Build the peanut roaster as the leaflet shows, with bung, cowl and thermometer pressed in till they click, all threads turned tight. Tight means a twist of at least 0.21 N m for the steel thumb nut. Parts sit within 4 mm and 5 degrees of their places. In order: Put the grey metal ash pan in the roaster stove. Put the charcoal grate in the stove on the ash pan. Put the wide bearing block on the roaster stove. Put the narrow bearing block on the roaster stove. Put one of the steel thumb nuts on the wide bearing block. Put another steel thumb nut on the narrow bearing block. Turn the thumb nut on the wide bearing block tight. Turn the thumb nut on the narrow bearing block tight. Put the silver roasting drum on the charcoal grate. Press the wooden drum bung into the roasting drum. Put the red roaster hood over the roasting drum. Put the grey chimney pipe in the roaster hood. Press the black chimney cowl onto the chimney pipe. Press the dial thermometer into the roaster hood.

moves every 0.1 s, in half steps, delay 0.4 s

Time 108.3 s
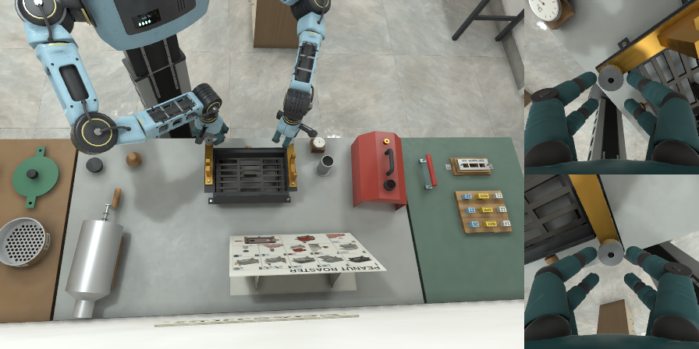C568 R480765384499600500403499523032t518476631i519524631m481524631r481476631e419687344 L543765385500600500452500412033t519525631i519475631m481476631r481524631e552693459

R502498499500530497500 L501498504500528500500
R507498496500566497500t500506500i500489500m500489500r500511500 L505498509500564500500t500489500i500511500m500511500r500489500e511484504
R512500493500600500500t501506497i500493497m500496498r500504498 L509500514500600500500t500496498i500507497m500504498r500496498e515478506
R511502488500624500500t501511494i500484492m500490494r500510494 L514500514500624500500t500491495i500516493m500509495r500491495e515476506
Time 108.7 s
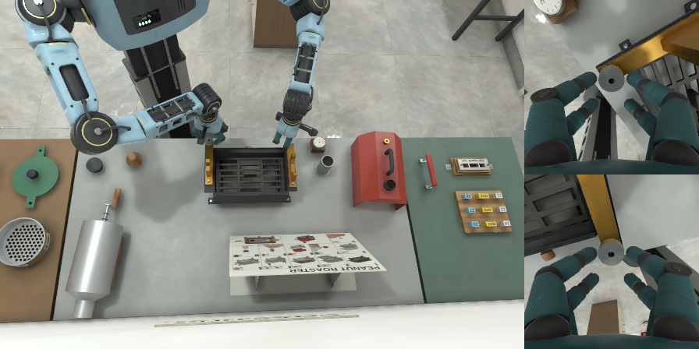C568 R479765384499600500402499522032t518476631i519524631m481524631r481476631e419687344 L543765385500600500453500412033t519524631i519476631m481476631r481524631e552693459

R511502485500634500500t501516492i500477489m500485491r500515491 L517500512500634500500t500486492i500523489m500515491r500485491e513478503
R508500481499636498500t500516493i500478490 L521500506500636500500r500487493e510478500
R505498481499636498500t500518494i500476490m500490495r500510495 L520498502500636500500t500482493i500524490m500511495r500489495e509480495
R499498480499634498500t500517494 L519496498500634500500e508484491
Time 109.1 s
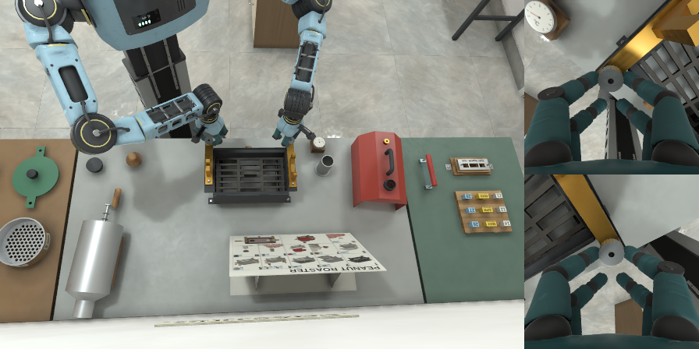C568 R481765383500600500421500561023t518480632i519520632m481513630r481487630e418691345 L544765386500600500421500439024t519519632i519479632m481487630r481513630e554690460

R495498481500634500500 L518496493500634500500t500483494e507486486
R490498482500636500500 L517498489500634500500e504488483
R486498483498636501500 L514498486500636500500e502488477
R483498486498636501500 L510498481499636498500
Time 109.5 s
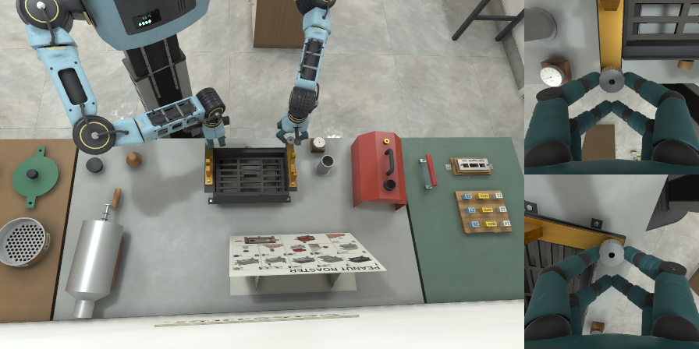C568 R483765379500600500502500600021t519482631i519519631m481506626r481494626e414697348 L548766387500600500404500528021t519519630i519481631m481494626r481506626e556686460

R480498488500634500500 L506498479499636498500
R478498492499634498500 L502498477500634500500
R477498498499634498500 L498498478500634500500
R477498501500636500500 L493498479500634500500
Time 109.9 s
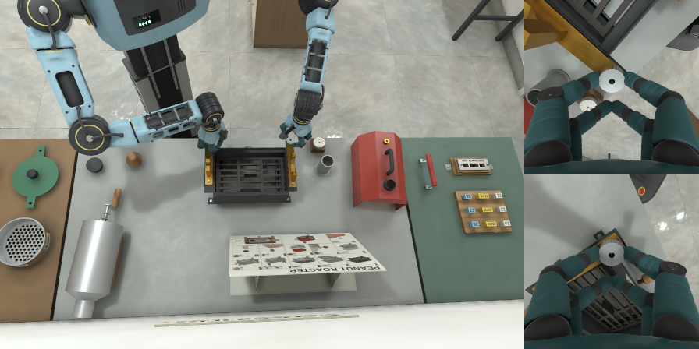C568 R482765376499600500575501566022t519482631i519519631m481506626r481494626e410702352 L551766385499600500455500590021t519519631i519481631m481494627r481506626e556684457

R477498506500636500500 L489498480499636498500e498490473
R478498511500636500500 L486498483499636498500e500488474
R480498514498634501500 L483496486500636500500e499488477
R486498517500634500500 L478498489500634500500e499492480
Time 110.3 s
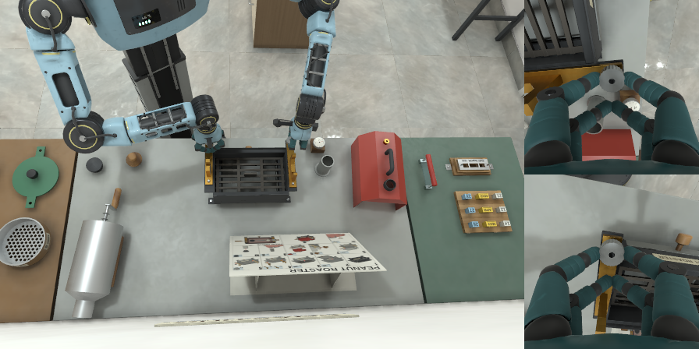C568 R478765375500600500600500500021t519482631i519519631m481506626r481494626e404708357 L552766381499600500526500597021t519519631i519481631m481494627r481506626e556684453

R487498519500634500500 L478498492500632500500e499492483
R492498519500624500500 L477498498500624500500
R494500518500608500500 L480498501500608500500
R497500513498570501500 L486498501500572500500
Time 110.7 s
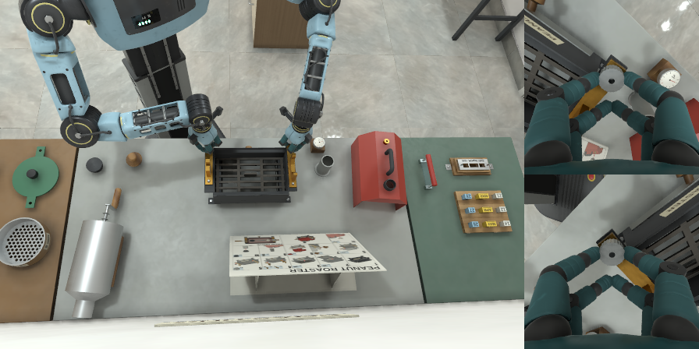C568 R475765376499600500567500426021t519482631i519519631m481506626r481494626e399715365 L550766379500600500589500546021t519518631i519481631m481494627r481506626e556682449

hold
hold
R497498500
Ri501475489 Li501525489
